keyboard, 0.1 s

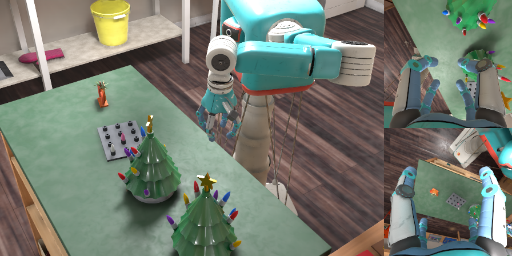R -85 481 1505, 0 100 0, 17 0 -98, 126, tips 0 -73 123, 72 0 123, 0 72 123, -72 0 123. L 74 707 893, 0 100 0, -47 0 -88, 49, tips 0 32 123, 32 0 123, 0 -31 124, -31 0 123. Base. Camera 970, 1 62 79, 100 -1 0

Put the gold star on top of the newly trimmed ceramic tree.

L> d1 w2
